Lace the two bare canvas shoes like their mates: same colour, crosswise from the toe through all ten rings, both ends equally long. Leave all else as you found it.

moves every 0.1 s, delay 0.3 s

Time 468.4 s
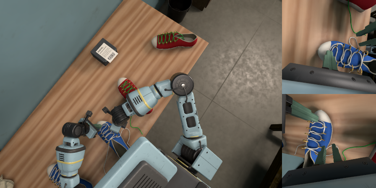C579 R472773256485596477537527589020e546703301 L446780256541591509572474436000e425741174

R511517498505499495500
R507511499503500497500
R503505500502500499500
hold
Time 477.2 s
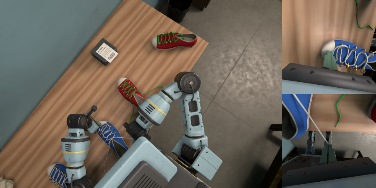C579 R510769238521595477538514591001e553705303 L444782258531595494568474432000e434737185

R506499499500500498500 L502503499
R507499499 L502504499
R507500500500500499500
R505500500500500498500
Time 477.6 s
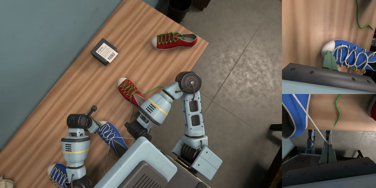C579 R512769237522595476539514591001e554705303 L444783258531595494568474432000e434737185

R505500499
R504500499 L500504501
hold
hold
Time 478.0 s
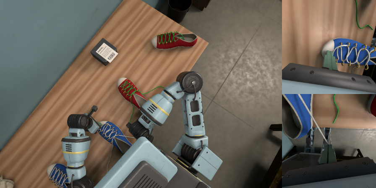C579 R515768237524594476539513591001e555706303 L445783258531595494568473432000e434737184

hold
hold
hold
L500505501
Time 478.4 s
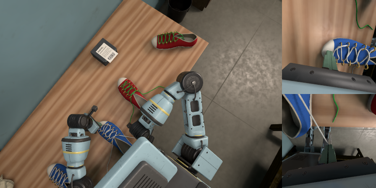C579 R516768237524594476539513591001e555706303 L445783258531595494568473432000e434737185

hold
hold
L500504500
R500500500500500499500
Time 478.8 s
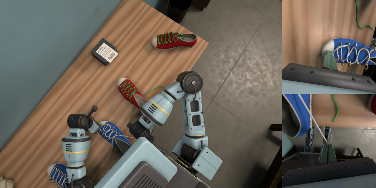C579 R516768237524594476539513591001e556706303 L445783258531595494568473432000e434737185

R500501497500500497500
R499503494500500494500
R497504491500500492500
R498504490500500492500
